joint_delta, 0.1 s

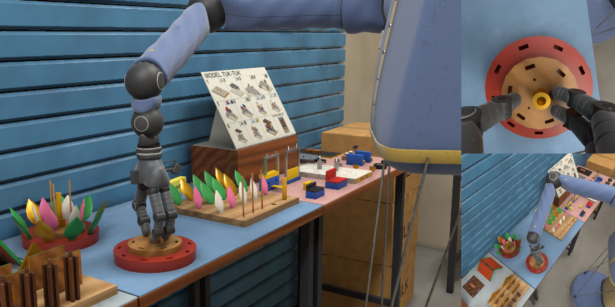R joints 92 18 -115 102 -65 -2 37, 686 12 49, -2 2 -100, -72 70 3, 45, tips 0 -37 176, 15 31 178, -15 30 178. Torso joints 811. Base. Camera 274 1370 503, 16 -97 -19, -99 -16 -1

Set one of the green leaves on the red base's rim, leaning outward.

R514504506511492511509496t500503500i500498500m500499500 T501 B500500500
